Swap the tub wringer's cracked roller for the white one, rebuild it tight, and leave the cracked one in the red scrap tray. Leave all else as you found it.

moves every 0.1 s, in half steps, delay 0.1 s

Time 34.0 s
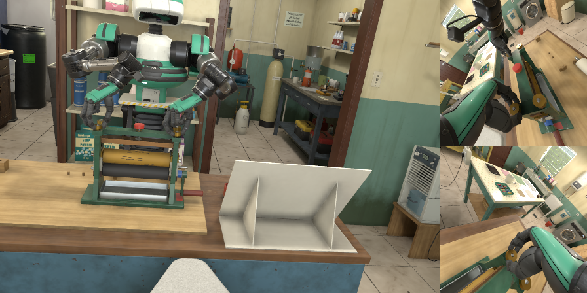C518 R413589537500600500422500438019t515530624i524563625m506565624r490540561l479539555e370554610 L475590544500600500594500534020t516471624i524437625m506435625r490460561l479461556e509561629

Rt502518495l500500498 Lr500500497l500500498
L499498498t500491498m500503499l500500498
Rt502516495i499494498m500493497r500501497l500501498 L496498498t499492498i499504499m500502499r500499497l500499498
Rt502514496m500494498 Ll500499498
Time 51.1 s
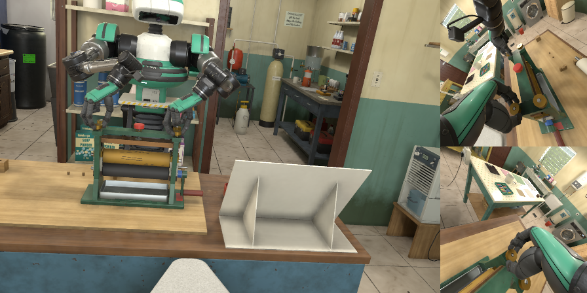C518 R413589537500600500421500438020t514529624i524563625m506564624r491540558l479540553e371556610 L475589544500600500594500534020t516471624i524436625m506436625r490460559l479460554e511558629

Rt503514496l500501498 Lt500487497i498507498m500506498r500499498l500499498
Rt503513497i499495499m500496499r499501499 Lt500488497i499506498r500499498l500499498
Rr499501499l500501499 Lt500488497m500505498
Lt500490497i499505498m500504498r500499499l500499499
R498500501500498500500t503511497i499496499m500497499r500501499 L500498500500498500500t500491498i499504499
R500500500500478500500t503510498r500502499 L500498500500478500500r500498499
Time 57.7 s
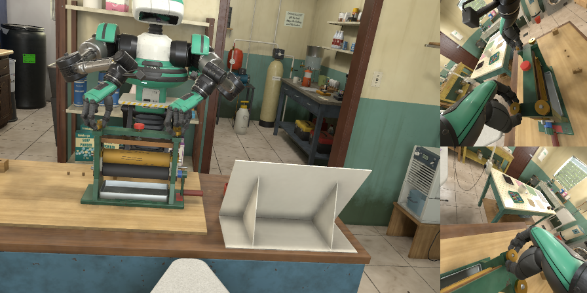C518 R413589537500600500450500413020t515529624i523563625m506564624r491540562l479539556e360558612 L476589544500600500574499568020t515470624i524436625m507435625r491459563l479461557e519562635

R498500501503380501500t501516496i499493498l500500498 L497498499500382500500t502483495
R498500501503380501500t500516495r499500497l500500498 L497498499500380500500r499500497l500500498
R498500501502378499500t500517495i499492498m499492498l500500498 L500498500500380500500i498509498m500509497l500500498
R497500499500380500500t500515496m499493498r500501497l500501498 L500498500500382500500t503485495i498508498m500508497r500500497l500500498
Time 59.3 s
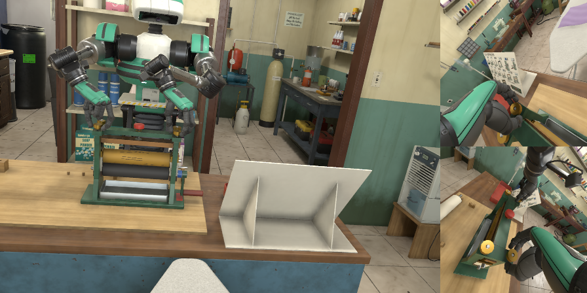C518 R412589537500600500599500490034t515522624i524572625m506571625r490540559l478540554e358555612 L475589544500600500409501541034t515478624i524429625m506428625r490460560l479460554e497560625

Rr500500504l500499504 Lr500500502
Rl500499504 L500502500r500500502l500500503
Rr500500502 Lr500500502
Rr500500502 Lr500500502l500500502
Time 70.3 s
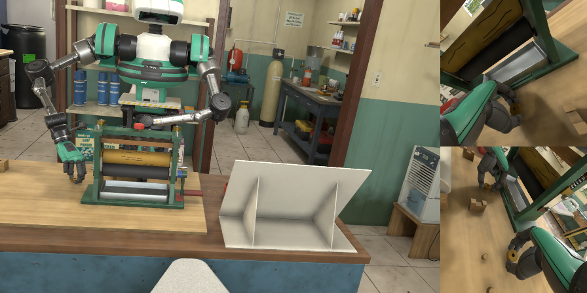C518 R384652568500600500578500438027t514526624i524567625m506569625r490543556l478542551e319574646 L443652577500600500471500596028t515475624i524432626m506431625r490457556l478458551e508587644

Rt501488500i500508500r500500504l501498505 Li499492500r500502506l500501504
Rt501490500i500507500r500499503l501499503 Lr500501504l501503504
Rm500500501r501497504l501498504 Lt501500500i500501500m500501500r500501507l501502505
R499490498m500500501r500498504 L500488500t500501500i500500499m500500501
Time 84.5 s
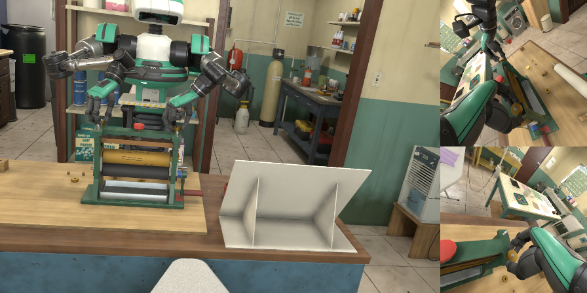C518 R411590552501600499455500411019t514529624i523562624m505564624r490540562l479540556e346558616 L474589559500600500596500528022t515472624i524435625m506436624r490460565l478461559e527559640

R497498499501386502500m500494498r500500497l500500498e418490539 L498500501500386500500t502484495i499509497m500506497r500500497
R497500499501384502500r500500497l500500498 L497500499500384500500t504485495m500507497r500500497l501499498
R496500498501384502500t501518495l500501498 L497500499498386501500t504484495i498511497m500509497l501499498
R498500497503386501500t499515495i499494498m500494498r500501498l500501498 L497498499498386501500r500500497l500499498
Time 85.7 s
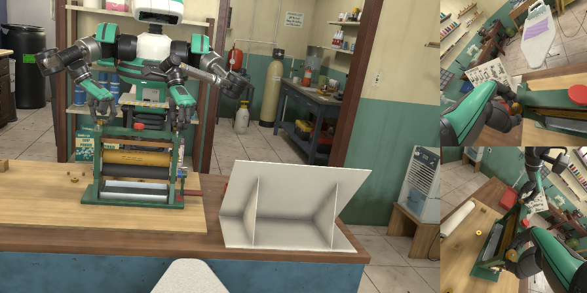C518 R411589552500600500600500507022t517528624i524565625m506565625r490542556l478541551e344556616 L474589559499600500427500568022t513472624i524435625m507436625r490459558l478460553e517560633

R499500498500552500500t499498500i500502500m500502500 L499500498501554497500t501501500i500497500m500498500
R498498501499590498500t499498500i500502500m500503500e433502536 L498500501500592500500t501502500i500497500m500498500
R499496503499610498500t499494500i499506500m500506500r500500503l501499502 L499498503500610500500t501506500i500494500m500492500r500500502l501500502
R501498504501614497500i499508500l501499505e452502530 L502498503500616500500t501506500m500492500r500501504l500500502e567492553
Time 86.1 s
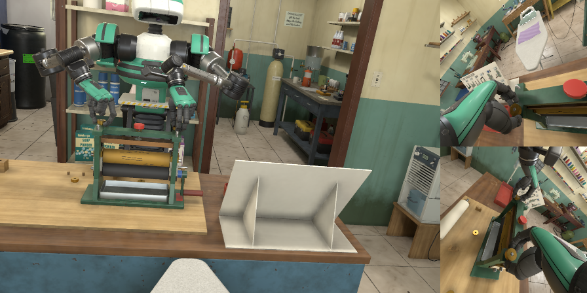C518 R410590552499600500594501466027t517526624i524568625m506568625r490541557l478541551e334557622 L473589559500600501461500592027t514474624i524432625m507434625r490459558l478460553e527560640

R504498502499614498500t499496500i500504500r500499507l501499505e481510515 L503498501498616501500t501504500i500496500m500495500l501502503
R504500499499616498500l500499503 L502500499499616503500r500501503l501502503
R503498498499618498500t499505500i500496500m501496500r500500505l500499504 L502500499499618503500t501495501i500505500m500504501r500500504l501500505
R502498499499618498500i500496500 L502498496499616503500
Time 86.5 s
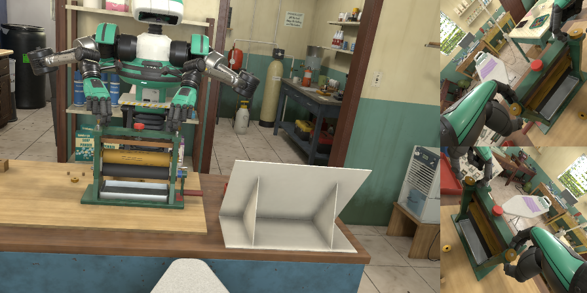C518 R411590552500600501533501406034t515522624i524572625m506571625r490540564l478539557e333558623 L473589560501600501548499588035t515478624i524429625m507428625r490461564l479462558e534559646

R500498500499612498500i500496500m500496500 L501498497498612501500t500495500i500505500m500505500r500499502
R500498500500600500500t500504500i500496500m500496500 L499498498498600501500t500495500i500504500m500506500
R500500500501588502500i500496500m500496500 L500498500499586503500t500495499m500503499l500500499
R500500500501576502500t500499500i500496500 L500498500501574502500t501489497i499505498m499505498r500500498l500500498
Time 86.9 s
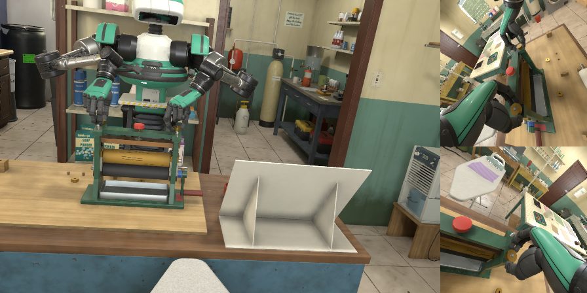C518 R411589552501600500464500407024t514527625i523567625m506566625r490540566l478539559e346560617 L474589559500600500593500537023t516473625i524435626m507434625r490460566l479461560e528559640

R500500500501562502500t501504499i500500499m499500500e556494479 L499500498500562500500t501483495i499508498m499507497r500500497l500500497
R500500500501538502500t502511497i500498499m500498499r500500498l501501498 L499498498500538500500t500482494i499508497m500507497r500500497
Rt502519494i499495498m500494497r500500497 L497498499t499482494i499509497m500507497r500500497l501500497
Rt502519495i499494499m500493497r500500497l501501497 Li498508498r500500497
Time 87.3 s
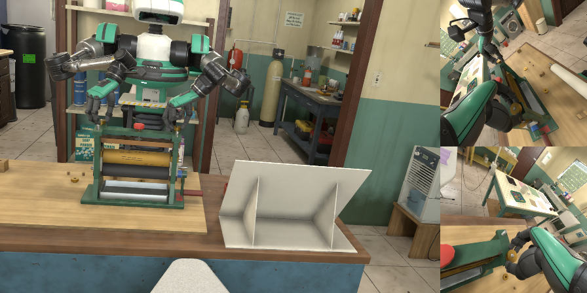C518 R411589552501600499439500420021t514528624i523565624m506565625r490540565l479539558e353559614 L474589559499600500600501509019t517470624i524437625m506436624r490460563l479460557e522558635

Rt502518495i499494499m500492497r500500497 Lr500500497l501500498
Rr500500497l500500498 Lt499483495r500500497l500500498
R497500499503482501500r500500497l500500498 L499498498499482498500t499484495i499507498m500506498l500500498
R497500499503456501500r500500497l500500498 L499498498500456500500t499486496r500499498l500500498
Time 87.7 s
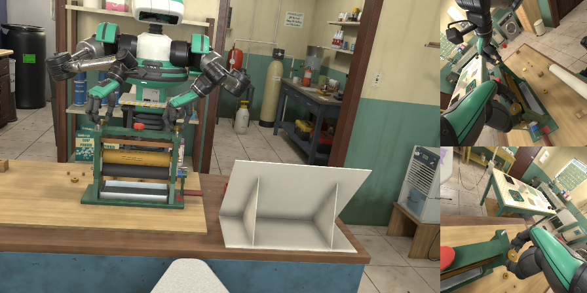C518 R411589552501600499440499420019t515530624i523564625m507565624r490540561l479540555e352559614 L474589559500600500600500509019t516470624i523437625m506436624r491460559l479460554e523558636

R497500499501424502500m499492497r500501497l500501498 L499498498500424500500t499487497i500505499m500505499l500499498e553508544
R497500499501400502500 L499498498500400500500t499489497m500504499r499499498
R497500499501386502500t501517495r500501498l500501498 L499500498500386500500t499490497i499503499r499499499
R496502498501384502500 L499500498500384500500t499493498i499502499m500503499l500499499
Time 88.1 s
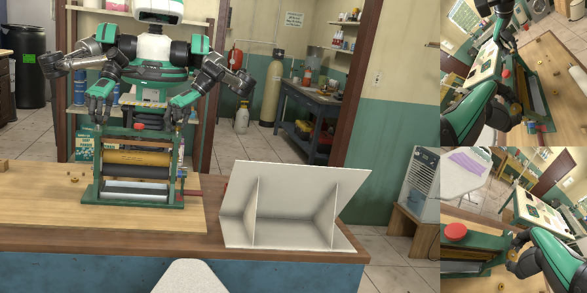C518 R411589553500600500499500400019t516530624i523564625m506565624r490541558l478541553e339559620 L474589560501600500574499568020t515471624i524437625m507435625r490459557l479459552e533559644

R498502497501384502500 L499500498500386500500t500495498i499501499m500502499r500498500l500499500
R498502497503386501500t500516495r500501499l500501499 L501500497498386501500t501496499i500501500
R498502497503386501500m500493498 L501500497498386501500t501493498i500503499m499504498
R498502497502386499500t499515496r499501499 L501500497500386500500t502488497i499505499m499506498
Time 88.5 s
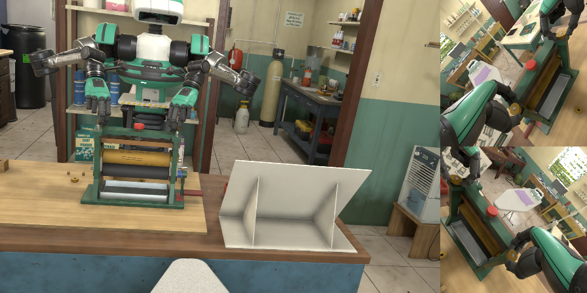C518 R411589553499600501562501422019t516530624i523564625m506564624r490542556l478542551e332559623 L473589559500600500515500599021t515471624i524436625m507434625r490457557l478458552e533559644

R499502496500390500500m500494498r499501499 L501500497502390499500t502485496i499507498m499508497e442498450
R499502496499400498500i500495499 L501500497502402499500t502484495m500508497r500500499
R501502497502414499500t499508498i500497499m500497499 L502500499502416499500t501492498i499504499m500504499
R501504497502424499500t500501500i500499500m500499500 L502500499502426499500t500499500i499500500m500501500r500500501
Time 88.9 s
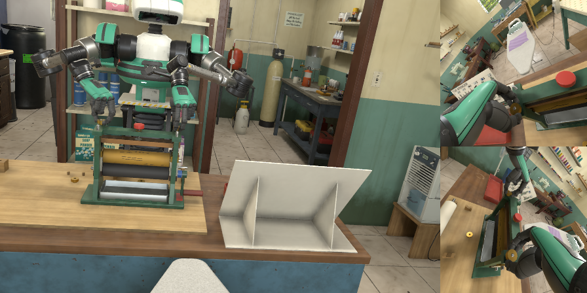C518 R410589553500600500599500488020t516529624i524564625m506564625r489543556l478542551e340558619 L473589559500600499441501581019t515470624i524437625m506435625r490457556l478458552e522559635

R503502498502452499500t500499500i499501500m500501500r500499500 L502500499502454499500t500501500i500499500m500499500r500500501
R502502499500502500500t500499500i499502500m500502500 L502500499502502499500t500502500i500498500m500498500
R500502500500554500500t499499499i500502500m500503500e456502520 L501500502502554499500t500502500i500497500m500497500e544494526
R499498503500592500500t499499499i500503500m500503500 L502500503502592499500t500502500i500497500m500497500
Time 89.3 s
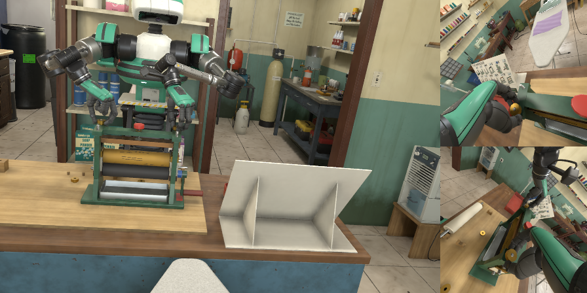C518 R411590552499600500600501492025t516526624i523567625m506566625r490542556l478542551e341558618 L473589559500600500438500578025t515474624i524435625m506433625r490457557l478458552e520559634

R501498504499608498500t499494500i500507500m500506500r500500503l501498502 L502498503500612500500t500505500i500493500m500495500r500500502l500501502
R502496503498614497500i500508500r500499504l500499503 L502498503500616500500t500506500l500502503
R503498501498614497500i501504500r500499507l500499504 L501500502499616503500t500504500r500503504l501503504
R503498498501614497500l500499502 L500500500499616503500m500499500r500501503l501502503
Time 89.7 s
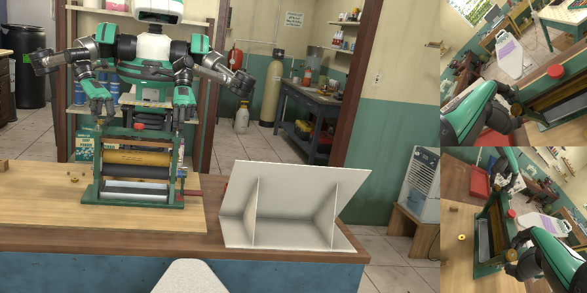C518 R411589553499600500567500426037t515521624i523574625m506572625r490541560l478541554e332558624 L473589560501600501509499600037t515479624i524428625m506428625r490458560l478461555e532559644

R502500499501614497500t500505500i500497500m500497500r500500506l501498506 L502500499499614503500t500494500i500504500m500504500r500501506l500500505
R502498499499614498500i500496500e541496472 L502498499498614501500
R500498500498612501500t500505500i500493500m500496500r500500502 L502500499499612503500i500504500m500504500
R502498499500600500500t500504500i500496500m500496500 L499498498499602503500t500496500i500504500m500504500
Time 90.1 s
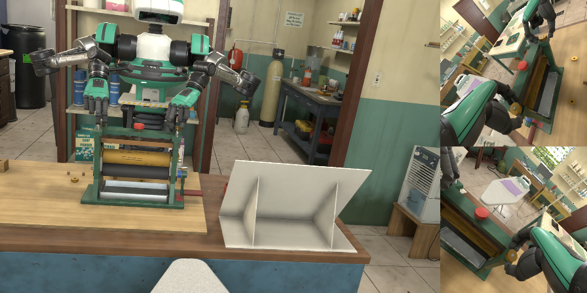C518 R411589552501600500496500400028t515525624i524569625m506569625r490541566l479539560e338557620 L474589559501600500576499565027t515474624i524432625m506432625r490459566l478461559e533559644

R500500500501588502500t500504500i500496500 L499498498499588503500t500501500i500499500m500499500l501500500
R500500500501578502500t500501500i500501501m500501501 L497498499498576501500t501495499i500502500m500502500r500500499l501500499e458484459
R500498500501560502500t501505499i500498500m500499500r500500499l500500499 L497500499500558500500t501487497i499506499m500506498r500500497l501500497
R500498500501512502500t502513496i499495498m500495498r500500497l501500497 L500498500500512500500t502480494i499510498m500510497
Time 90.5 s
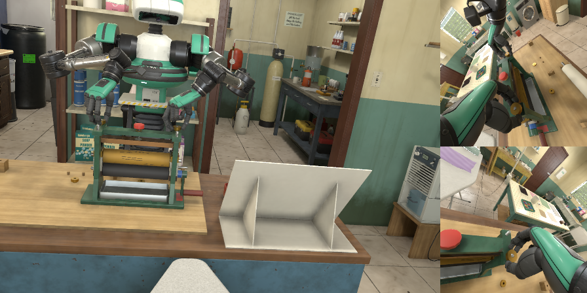C518 R411589552501600499449500414025t514527625i524567626m506567625r490541566l478539560e351558614 L474589559500600500598500521023t515472624i524434625m506434625r490459565l479461559e525557637

R498500501502462503500t502519494i499491498m500492497 L498498501500460500500r500500497l500500497
R497500502501418502500i499494498r500500497l501501497e430492525 L498498501500416500500t501481494i499509497r500500497
R497500499503394501500t502519494i499494498m500492497r500500497 L498498501500394500500m500508497l501499498
R497500499503384501500i499493498l501500498 L497498499500386500500r500500497l501499498
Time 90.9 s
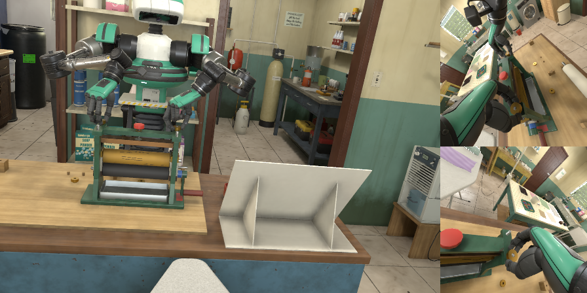C518 R411590553500600500477500403019t516530624i524564624m506565624r490540562l479540556e341558618 L474589559501600500587499550019t515470624i524435625m506436624r490459561l479461555e532558643

R496500498501382502500t500518494r500500497l500500498 L497498499498386501500t502484495i498508498m500507498l500499498
R498500497500384500500l500500498 L497498499498386501500t503485495r500499497l500500498
R498500497502386499500 L499498498498386501500t504486496i499507498m499506498l500500498
R498500497502386499500t499518494r500501497l500501498 L499500498500386500500t504487497i499507498r499499498l500499498
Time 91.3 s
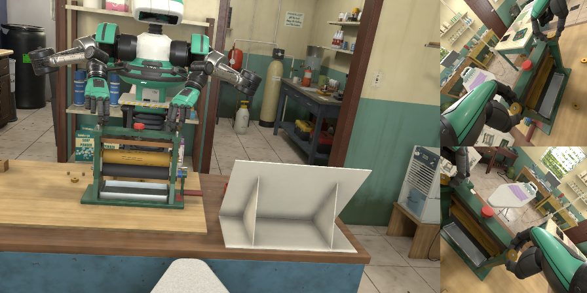C518 R411589553499600500553501415019t516530624i524563624m506565624r490540559l479540554e332557624 L474589560500600500526500597020t514470624i524435625m507435625r491459558l479460553e534557645

R498502497500386500500 L499500498500386500500t503489497i499506498m500505498e449498453
R499502496500394500500 L501498497502394499500r499499499
R501500497502406499500t498515495i499495498m500493498r500501499l500501499 L501500497502408499500t502491498i499505499m500504499r500499499
R501502497502418499500t499506498i500498499m500497499 L501500497502420499500t501496499i500502499m500502499
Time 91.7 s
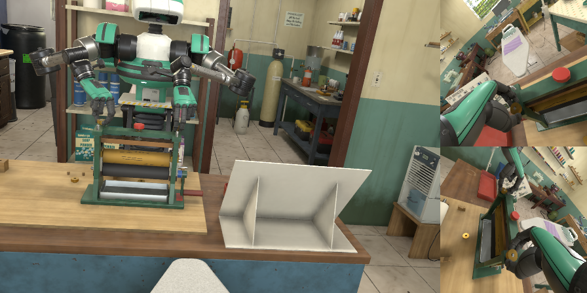C518 R411589553499600500596501473019t517530624i524563624m506565624r490541557l478541552e338557620 L474589559499600500454500589020t515470624i524435625m506436625r490458557l478459551e524558637

R501502497502430499500t500499500i500501500m500501500r500500501l500500501 L499500498502432499500t500499500i500499500m499500500r500501500
R503500498502472499500t500499500m500501500r500499501l500499501 L499500498502472499500t500501500m500499500
R502500499500522500500t499499500i500502500m500502500 L500500500501524497500t501501500i500498500m500498500
R500500500500572500500t499499500i500502500m500503500e442502529 L501500502502572499500t501501500i500497500m500497500e556492532
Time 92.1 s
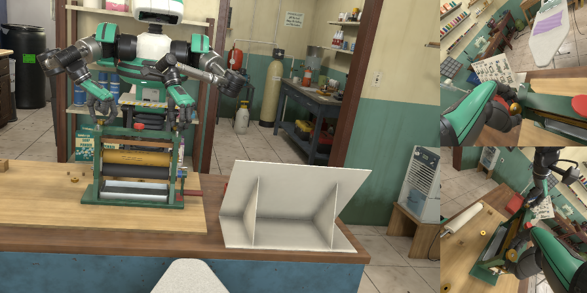C518 R411589552500600500600500500023t517527624i524566624m506566624r490541558l478541552e343557617 L473589559500600499432500573024t514473624i524434625m506434625r490459556l478459551e519558634

R498498501499600498500t499496500i500504500m500505500 L501500502502600499500t501504500i500495500m500495500r500500501l500500501
R501498502499612498500t499493500i500506501m500505501r500500502l500500502 L502498503500614500500t500507499i500495500m500494500r500501504l500501501
R502498503499614498500r500501504l501500503 L502500503500616500500t500506499l500502505
R504498502499614498500r500500504l501499503 L503498501498614501500t500503500r500501506l500501503
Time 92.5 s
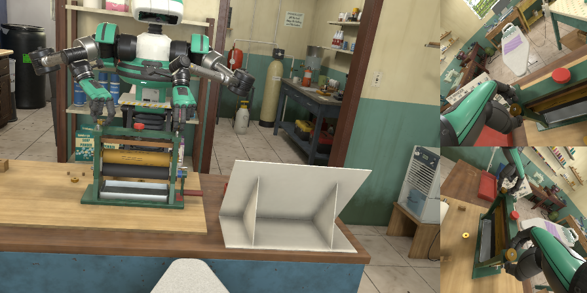C518 R410590553499600501575501434035t516522624i524572625m506572625r490541560l478540554e332556623 L473589560501600501498499600036t515479624i524428625m506428625r490460560l478460553e532557643

R503498501498614497500t499501500i499500500r500499505l501499505 L503500498498614501500t500500501r500500505l501501506
R502498499499614498500i499498500m500498500r500499505 L502500499498614501500t500495501i500504501m500504501r500500505
R501498497499614498500t500506500i499497500r500500503e553498467 L501498497501614502500m500504500
R501498497500608500500t500504500i500496500m500496500l500500501 L501498497501608502500t500494500i500505500m500505500
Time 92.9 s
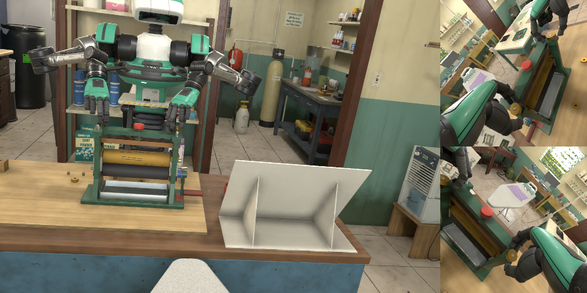C518 R411589553500600500517500401033t515522624i523571625m506571625r490540565l479539559e336557620 L474589560501600500561499579033t515477625i524430626m506429626r490460566l479461559e534558645

R499498498500596500500t500503500i500495500m501495500 L501498497499596503500t500495500i500505500m500505500
R501500502501584502500t500503500i501495500 L500500500499582503500t500498500i499503500m500501500
R501500502501574502500t500501500i500499500m500500499 L498500501500574500500t501492498i499505499m500503499r500500499l500500499
Rt501507499i500498499m500498499r500500499l500500499 L498498501500542500500t501486496i499507498m500505498r500500497l500500497e472490476
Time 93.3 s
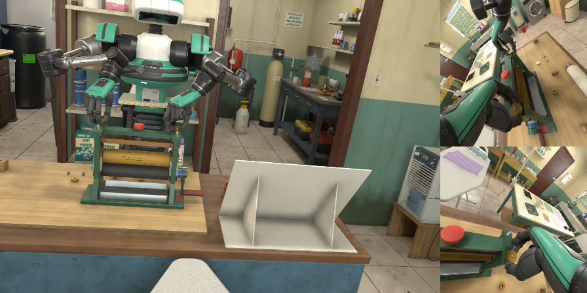C518 R411589552501600499450500413024t515527624i524565625m507566625r490540566l479539559e349557615 L474589559500600500598500521023t516472625i523435626m506434625r490460566l479461559e526557638

R498500501501492502500t502516496i499493498m499493498r500500497l500500497e493492500 L497498499500492500500t501485495i499508497m500506497l501500497
R497498499501442502500t502519494i499491497m499490497l501500497 L498498501500440500500t500484495i499509497m500506498r500500497
R496498501501406502500t502517495i499493498r500500497 L498498501502404499500r500500497l501499498e557500548
R496498501501388502500r500500497l501501498 L498498501500388500500t501482495i499510498l500500498
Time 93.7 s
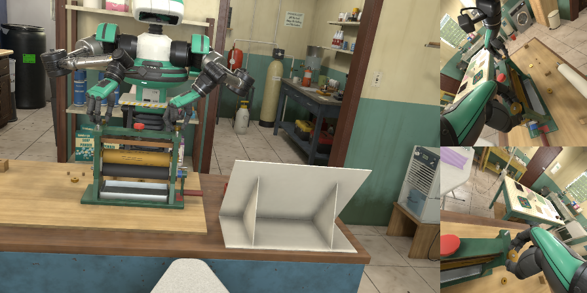C518 R411590552500600500475500403018t517530624i523562624m505564624r490540563l479539556e343556617 L474589559500600500588499548020t514471624i524436625m506436624r490460562l479461556e531557642

R496500501501382502500t499517495l500500498 L497498499500386500500m500507498r500500497l500500498
R497500499501384502500i499493498r500500497l500500498 L497498499498386501500t503483495m500506498l500500498
R496500498500386500500t498516495l500500498 L497500499501386502500t503487497i498507498m500505499r500499497l500499498
R495500496502386499500t497515495i499494498r500501497l500501498 L499500498500386500500t503492498i498504498m500502499l500499498
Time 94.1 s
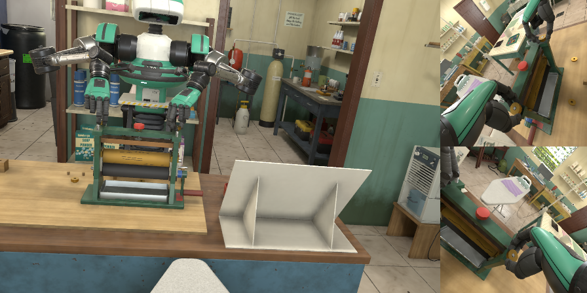C518 R411589553499600501552501414018t517530624i523562624m505564624r491540559l479540554e332556623 L474589560500600500528500596020t514471624i524436626m506436625r490460559l479460553e535556646

R495500496502386499500t497514496i499495499m501493498l500501498 L499500498500386500500t503494499i499503499m500501500r500499498
R497502495502390499500t497513496m501494498 L499500498500388500500t502496499i499502499r500498499l500499500
R499502496501400497500r499501499l500501499 L501500497502398499500t502495499i499504499r500499500e438496448
R499502496502412499500t498508498i500497499m500496499 L501500497503412498500t501496499i499503499
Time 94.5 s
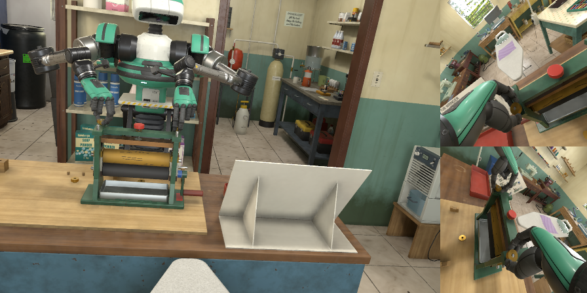C518 R411589553499600500593501464018t517530624i523563625m507564625r491541557l479541552e336557620 L473589560499600499463501593022t515472624i524435625m506435625r490458557l478459552e526557638

R499502496500422500500t499502500i500499500m500499500r500500501l500500501 L501500497503424498500t500499500i500501500m500501500r500501500l500501500
R501502497500436500500t500499500i500501500m500501500r501499501l500499501 L501500497502438499500t500501500i500499500m500499500
R501502497500462500500i500502500m500502500 L500500500502462499500i500498500m500498500
Rt499499500i500502500m500502500 Lt501501500i500497500m500497500
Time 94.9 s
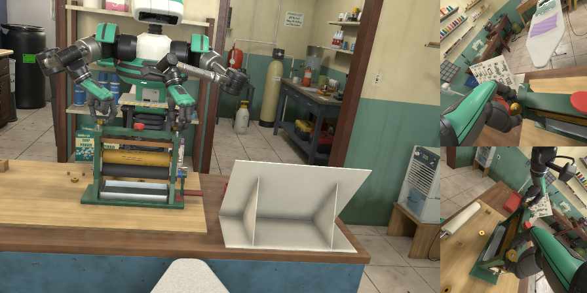C518 R411589553500600500599500512021t518528624i524564625m507565625r491541558l478541552e346556616 L473589559500600499424500565024t514473625i524435625m506434625r490459557l478460552e517557632

Rt499498500i500502500m500503500 Lt501502500i500497500m500497500
Rt498493500i499506500m500506500r500500502l501500501 Lt500506500i500493500m500494500r500500502l501500502
Rt497493500i500507500l501498503 Lr500501504
Rr499501504 Ll501501505
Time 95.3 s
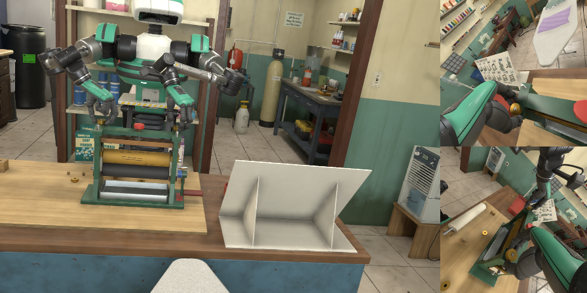C518 R411589552500600500599500514031t517523624i523569625m507570625r491541559l479540553e346556615 L473589559500600500422500563033t515477625i524429625m506429625r490459559l479460553e516557631

Rt499499500m500502500r499500504l500499504 L500500500l500501504
R500500500500506500500 L500500500500508500500r500500502l500501504
R500500500500530500500r500500502l500501503e472498512 L500500500500530500500r500500502l500500502
R500498500500558500500r500500502l500500502 L501500502500558500500r500500502l500500502
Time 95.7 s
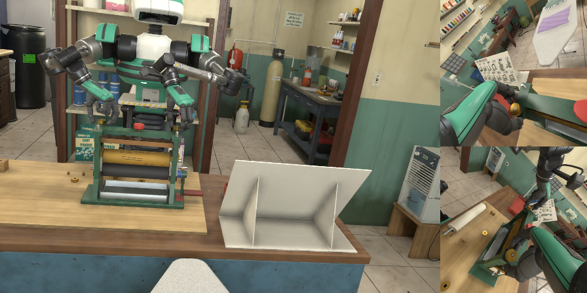C518 R411589552500600500599500511037t515521624i524573625m507573625r490541563l479539558e344556616 L474589559500600500424500566038t514479625i524427625m506427625r490460562l479461558e518557632

R498498501499588498500r500500502 L501500502500588500500r500500502
R499498503499606498500 L501498502500608500500r500500502e575494553
R501498504499614498500r500499501 L501498502500616500500
R502496503498614497500e475508520 L501496502498614501500r500500501
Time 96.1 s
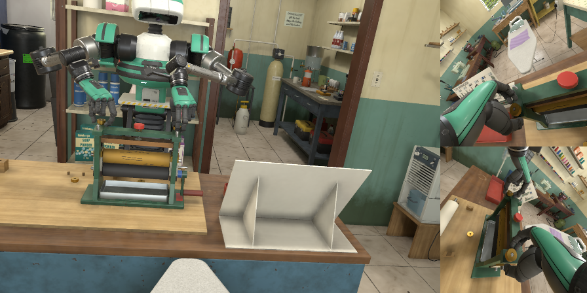C518 R410589552499600501582501443037t515521624i524573625m507573625r490541566l478539559e333556623 L473589559501600501486499599038t515480625i524427625m506427625r491460565l478461560e531556641

R503498501498614497500 L501498502499614503500
R502500499499614498500t500503500i500498500m500498500 L502498499499614503500t500496500i500503500m500503500
R501500497499614498500t500505500i500496500m500496500 L502500496499614503500t500494500i500505500m500505500
R502498499500614500500 L501498497499612503500i500505500m500505500
